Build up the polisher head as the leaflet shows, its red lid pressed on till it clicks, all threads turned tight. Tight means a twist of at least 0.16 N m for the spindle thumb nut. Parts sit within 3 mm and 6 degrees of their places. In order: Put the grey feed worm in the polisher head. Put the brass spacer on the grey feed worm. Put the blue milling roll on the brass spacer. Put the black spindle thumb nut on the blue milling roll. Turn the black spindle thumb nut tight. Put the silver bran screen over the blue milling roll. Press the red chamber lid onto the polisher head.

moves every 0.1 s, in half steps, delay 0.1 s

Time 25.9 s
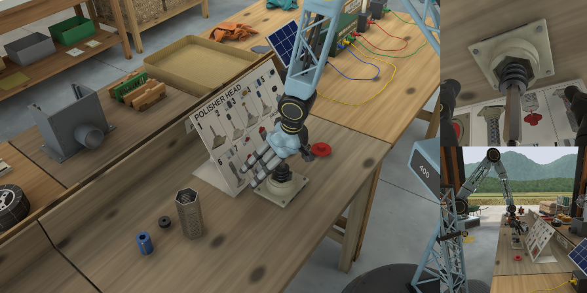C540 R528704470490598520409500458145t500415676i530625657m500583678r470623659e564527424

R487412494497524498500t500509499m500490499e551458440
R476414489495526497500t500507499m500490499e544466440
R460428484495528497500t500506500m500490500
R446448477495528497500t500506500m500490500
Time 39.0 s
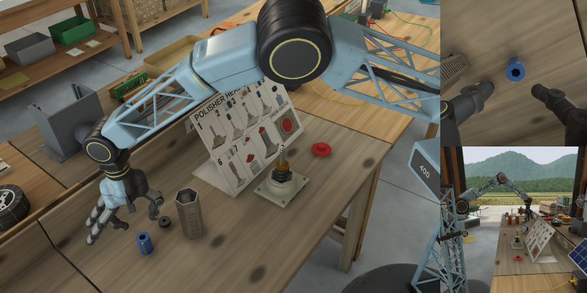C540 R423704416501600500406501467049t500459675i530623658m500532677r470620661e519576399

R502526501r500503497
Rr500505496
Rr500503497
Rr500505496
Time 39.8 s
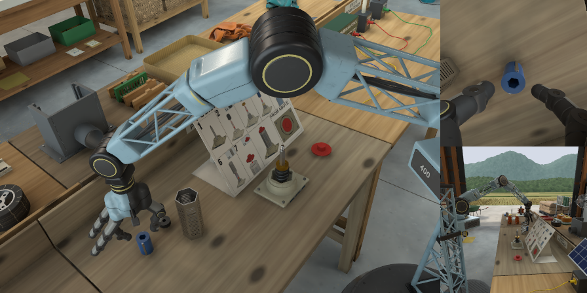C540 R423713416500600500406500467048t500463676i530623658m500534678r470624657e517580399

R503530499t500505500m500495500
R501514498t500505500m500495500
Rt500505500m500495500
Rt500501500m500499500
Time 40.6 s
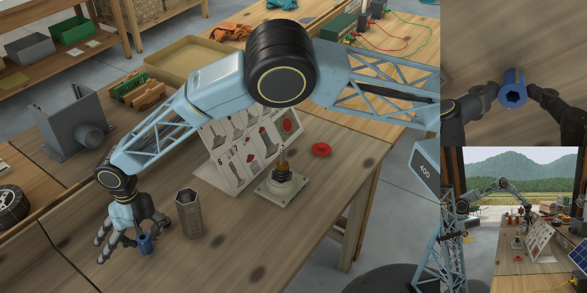C540 R423719415500600500406500467034t500469675i530616665m500527677r470620661e516583399

Rt500524492i500495504m500465485r500492506
Ri500495503r500492506
Ri500496503r500492505
R499496502i500496502r500492505
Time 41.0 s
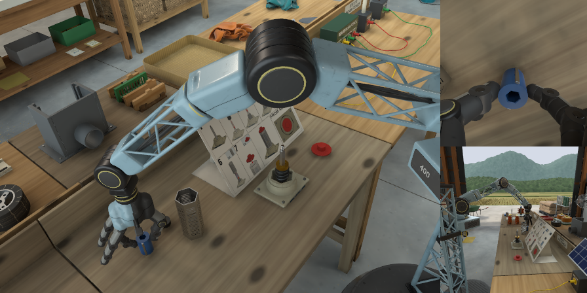C540 R423719415500600500406500467034t500470675i530610669m500527677r470610669e516583399

Ri500495503r500492505
Rt500523492i500497502r500492505
Ri500495503r500493504
Ri500497502r500496502
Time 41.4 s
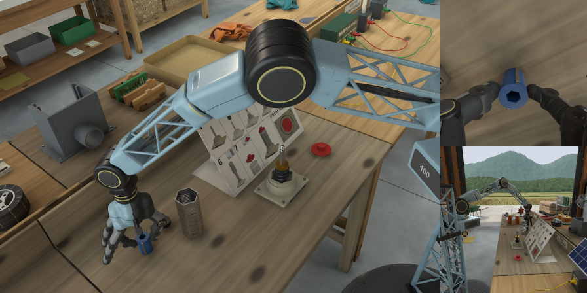C540 R423719415500600500406500467034t500470675i530605672m500527678r470600674e516583399

R500492500
R500464500500502500500r500498500
R500428500500504500500
R502396501500510500500i500501499r500497501
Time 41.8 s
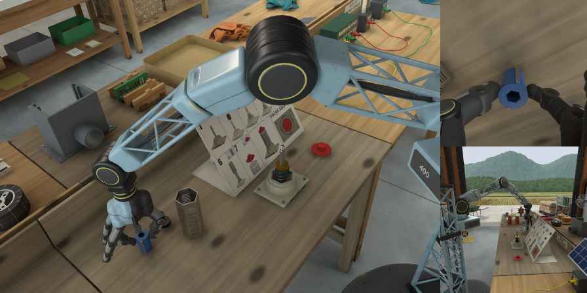C540 R423712415500600500405500468034t500470675i530603673m500527678r470597675e518578399

R505386503500516500500
R515386510500518500500i500500499
R527392520500518500500i500498501
R543404537500518500500i500496502e545430501
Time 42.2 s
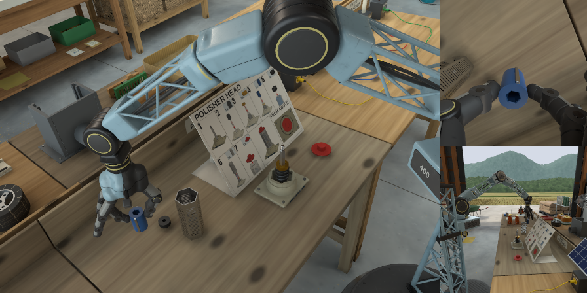C540 R426688418499600500402499480034t500470675i530603673m500527678r470595676e526563398

R558420550499518497500i500495503
R573442560499518497500
R582460568501518498500
R587476571501518498500
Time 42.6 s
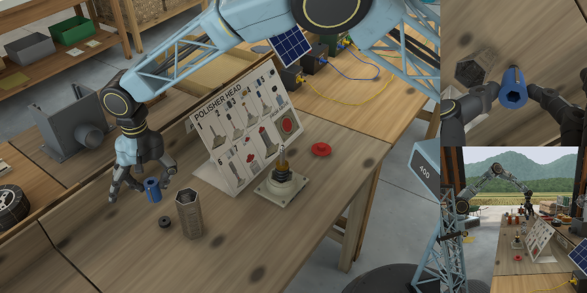C540 R442675431499600500400499494034t500470675i530598676m500527678r470595676e538548401

R587484568500518500500
R590486568498518499500
R593486565499518497500
R597488560501518498500
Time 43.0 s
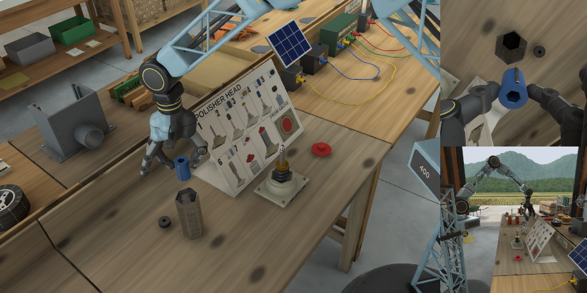C540 R461672445499600500400499508034t500470675i530598676m500527678r470595676e548537407

R598488554501518498500
R602486549501518498500e548460507
R603486548501518498500
R605488540499518497500
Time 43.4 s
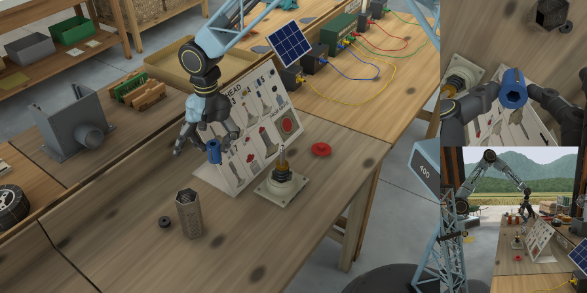C540 R483670457499600500402499522034t500470675i530598676m500527678r470595676e560528409

R608488536499518497500
R607486534501518498500
R608488532501518498500
R607490529501518498500
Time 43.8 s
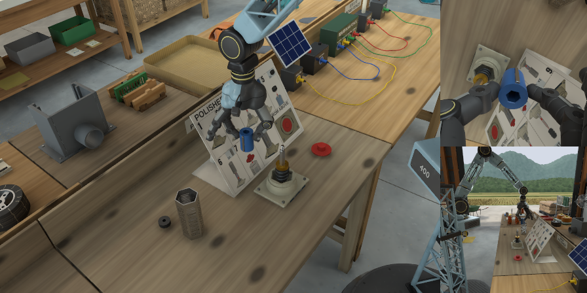C540 R507668464499600500406499535034t500470675i530598676m500527678r470595676e573520412

R605494530498518499500
R586502525498514499500
R563510517501512498500
R532508509
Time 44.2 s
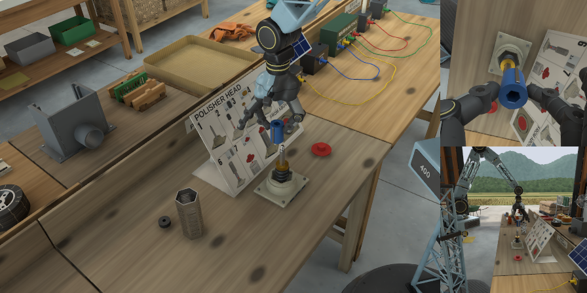C540 R526669470499600500411499546034t500470675i530598676m500527678r470595676e582515414

R509502501
R500498500
hold
hold
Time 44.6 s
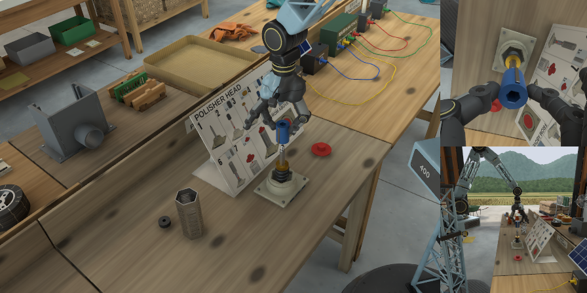C540 R527670470500600500411500546034t500470675i530598676m500527678r470595676e582515414

hold
hold
R500498500
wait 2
R501508498500502500500
R501520498
R501532498498502499500
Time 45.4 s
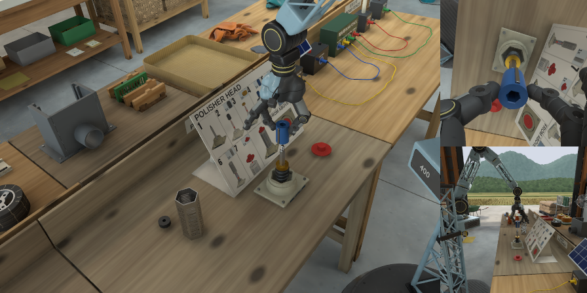C540 R527672470500600500412500547034t500470675i530598676m500527678r470595676e580516414

R501534498
R500532500
R502528501
R500530500
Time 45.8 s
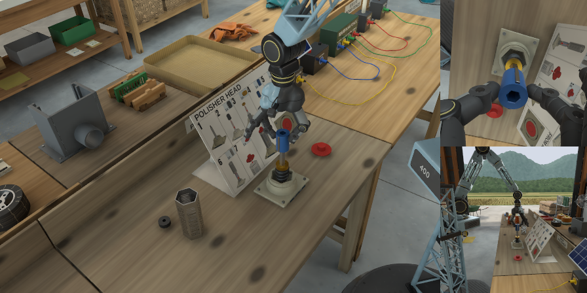C540 R527680470500600500412501548034t500470675i530598676m500527678r470595676e574519417

R500534500
R501544498
R501554498t500518494m500473490e460526517
R501544498t500506498m500490497
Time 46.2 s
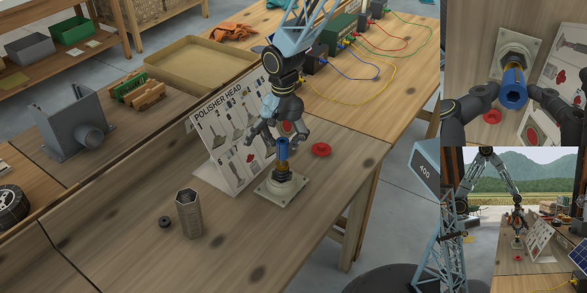C540 R527689470500600500412500548034t500470675i530598676m500527678r470595676e567524421

R503524499t500499500m500499500
R503506499m500501500
hold
Rt500499500
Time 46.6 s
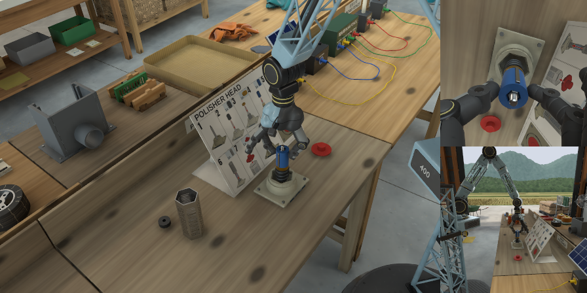C540 R527694470500600500412500548038t500468675i530598676m500530678r470595676e565526422

Rt500497500m500502500
Rt500492500i500509495m500507500r500510495
Rt500491500i500515491m500510499r500517491
Rt500495500i500515490m500507500r500517490
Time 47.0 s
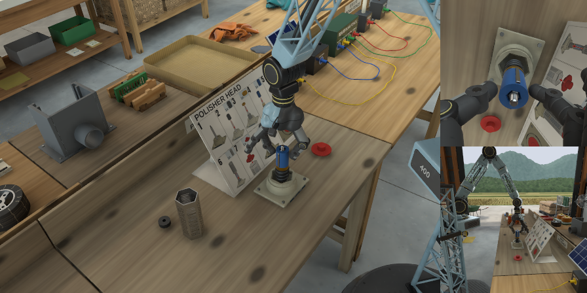C540 R527694470500600500412500548050t500462675i530605671m500535678r470604672e565526422

Ri500513491m500503500r500516489
R498494499i500514489r500515488
R495468497500502500500t500503500i500509493m500495499r500510493
R487438491500504500500t500501500i500506494m500499500r500506495
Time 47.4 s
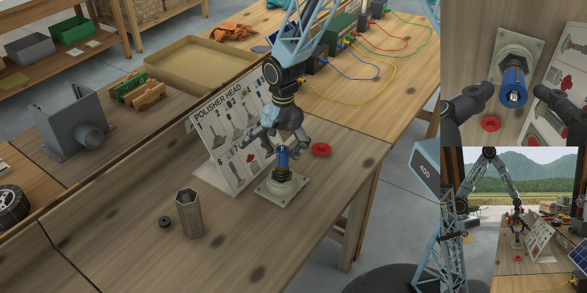C540 R527691469500600500412500548054t500461675i530622660m500538678r470622659e566525421

R465426477502512501500t500503500i500502498m500496500r500502499
R440430461500518500500t500499500i500502498m500501500r500501499
R419448448501520498500m500501500
R410466444501520498500
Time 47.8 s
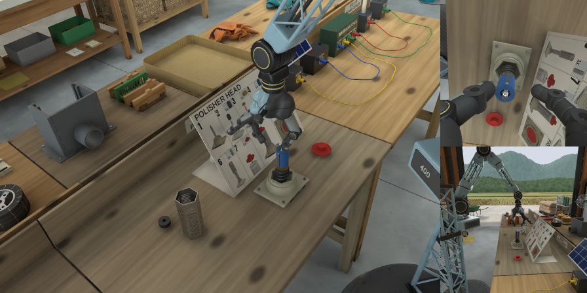C540 R515676462500600500418500558051t500462675i530624657m500536678r470624657e571520409

R407480442500520500500
R404488442500520500500
R401490447500520500500
R397490452499518502500
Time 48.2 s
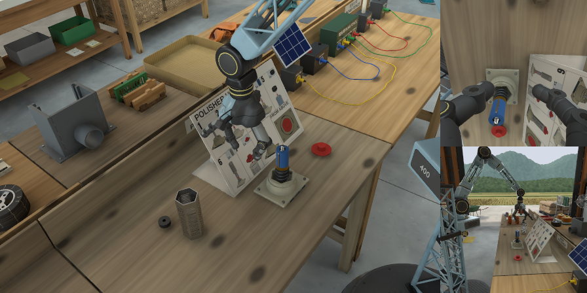C540 R494673449501600501428500570053t500461675i530624657m500537678r470624657e563525400

R396490461499518502500
R395488467499520502500e449542469
R390488474499520502500
R390490479501520503500
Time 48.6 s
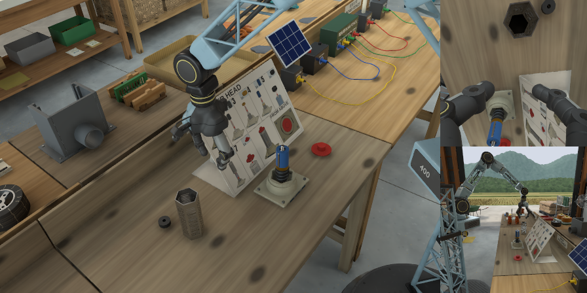C540 R471670441501600500440501580053t500461675i530624657m500537678r470624657e551534393

R391496489501520503500
R391504491499520502500
R396526492499520502500
R406550494501520503500
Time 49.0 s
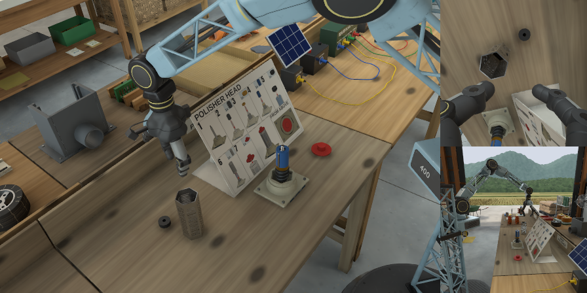C540 R447671439501600500453500588053t500461675i530624657m500537678r470624657e537548392

R429576495501520503500
R452596497501520503500
R473608501501520503500e453572498
R489612502501520503500e460568495
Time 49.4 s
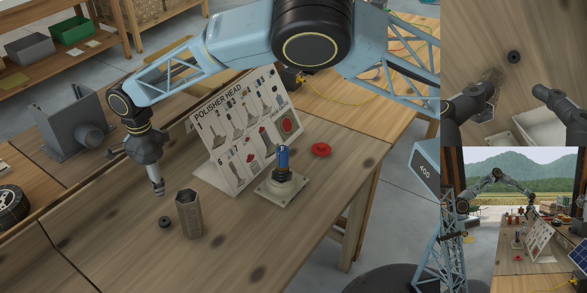C540 R435691438501600500467500594053t500461675i530624657m500537678r470624657e525566392

R499614502499520502500
R502608501501518503500
R502592501501516503500
R503570499501512503500
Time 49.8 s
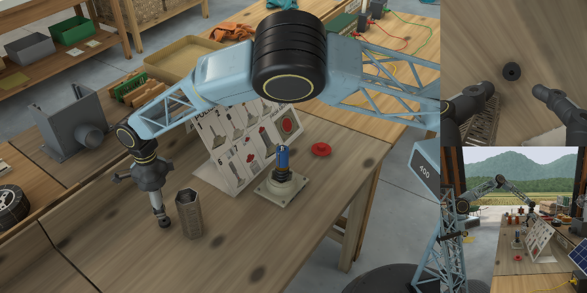C540 R435714438501600500480500598053t500461675i530624657m500537678r470624657e518580392

R502536501
R502510501500502500500
hold
hold
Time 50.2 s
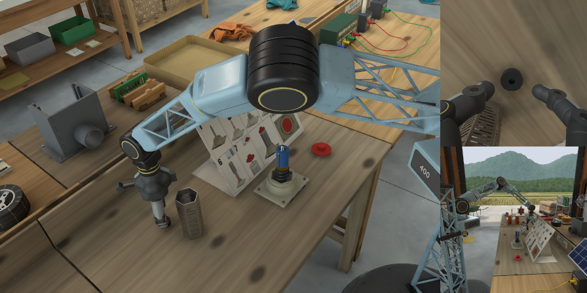C540 R435719438500600500483500599053t500461675i530624657m500537678r470624657e517582392

R499508497500498500500
R497518493500496500500t500501500m500499500
R499526494t500504500m500496500
R499528497
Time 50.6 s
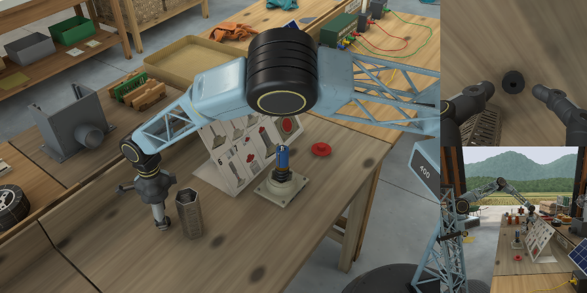C540 R434722437501600500481500598051t500462675i530624657m500536678r470624657e516585392

R500524500t500504500m500496500
R500520500t500504500m500496500
R500512500t500504500m500496500
Rt500504500m500496500
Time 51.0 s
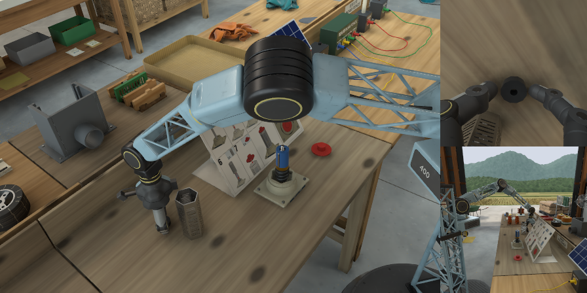C540 R434727437501600500481500598041t500467675i530624657m500531678r470624657e515587393

Rt500504500m500496500
Rt500504500m500496500
Rt500504500m500496500
Rt500499500m500501500
Rt500504499i500498502m500492498r500498502
Rt500510497i500493506m500483495r500493506
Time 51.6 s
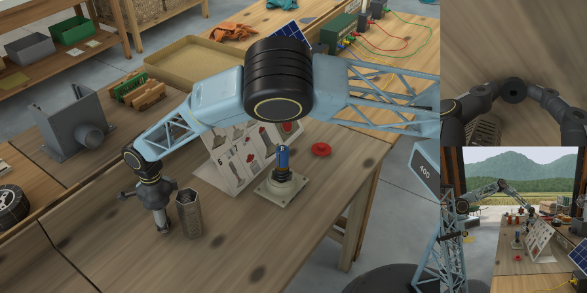C540 R434726437500600500481500598033t500470676i530624657m500527678r470624657e515587393

R500494500t500515495m500477492r500493506
R500462500500494500500i500492506m500480492r500492506
R500426500499484502500t500516495i500492506m500479492r500492506
R502398501499466502500i500492506r500492506e528432501
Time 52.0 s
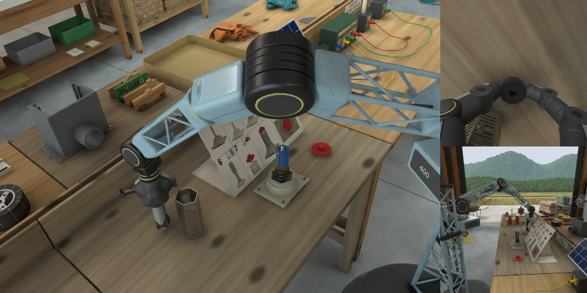C540 R434719437500600500476500597030t500471675i530615665m500524677r470615665e517581393

R500386500500448500500i500492505r500492505
R498382499501440498500i500492505r500492505
R503382502501440498500i500492505r500492505
R523394508500440500500i500492505r500492505
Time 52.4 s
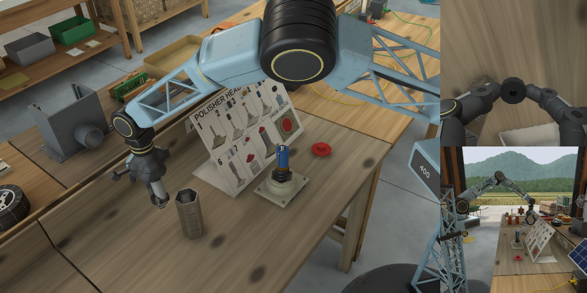C540 R435693437499600500438499579029t500472675i530605671m500525677r470605671e525565395

R546412513498440499500i500493504r500493504
R575446527499440497500
R600480537499440497500
R611496539498440499500
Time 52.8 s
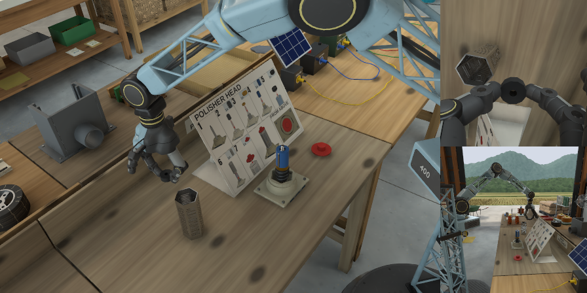C540 R450681442500600500410500543029t500472675i530599675m500525677r470598675e538548402

R613494540500440500500e561436538
R613492540501440498500e561442535
R614494538499440497500e562446540
R613494540499440497500
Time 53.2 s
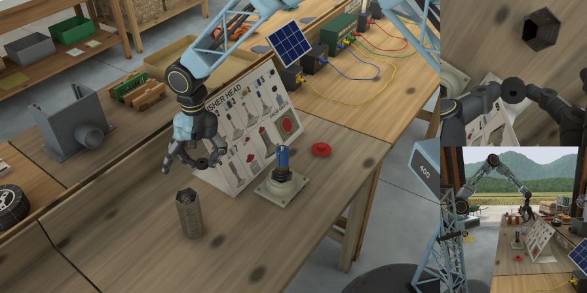C540 R475680451499600500400499498029t500472675i530598675m500525677r470598675e552534411

R614494541499440497500
R614494538501440498500
R613494540500440500500
R611494539499440497500
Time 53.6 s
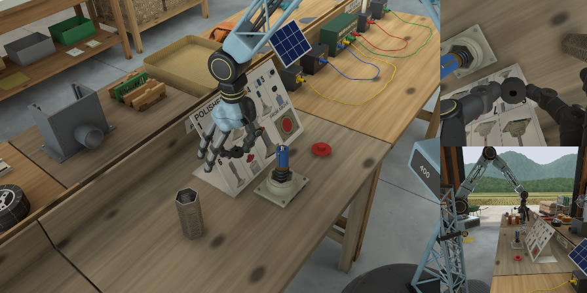C540 R500679460499600500411499453029t500472675i530598675m500525677r470598675e567524420

R608494539499442497500
R591496533501450498500
R570496524500462500500
R539498513499480497500
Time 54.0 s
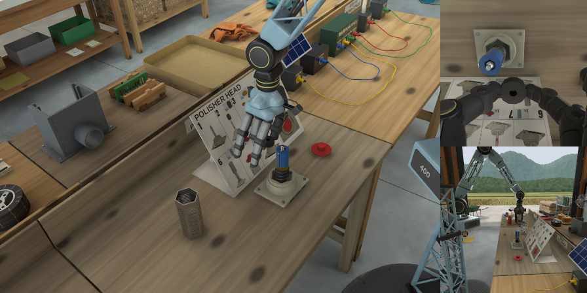C540 R520678467499600500435499424029t500472675i530598675m500525677r470598675e580518427

R511500505499494497500
hold
R498500499
R502500501
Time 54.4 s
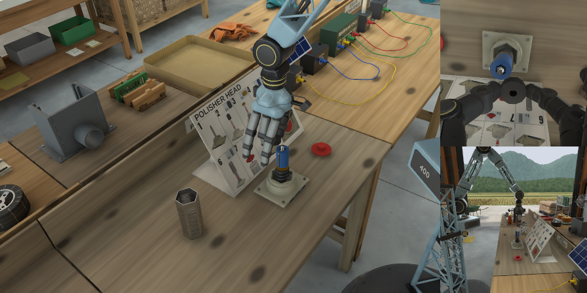C540 R521678467500600500437500422029t500472675i530598675m500525677r470598675e581518427

R511506505
R523512508500498500500
R530516510
R526514507500498500500
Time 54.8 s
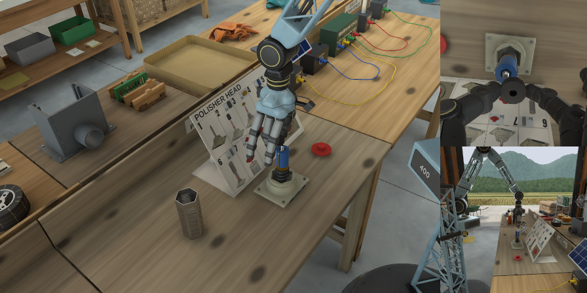C540 R526680469500600500438500422029t500472675i530598675m500525677r470598675e581518429

R516514505
R505512503
R500512500
R498512499
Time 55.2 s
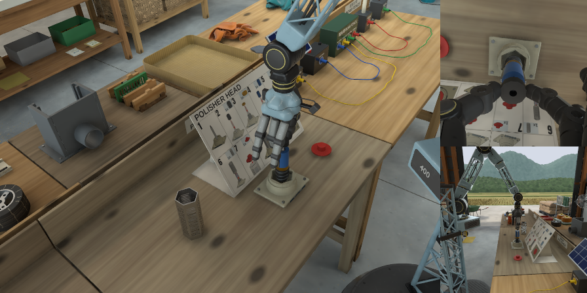C540 R527683470500600500438500421029t500472675i530598675m500525677r470598675e580519430

R500510500
R500508500
R500506500
hold
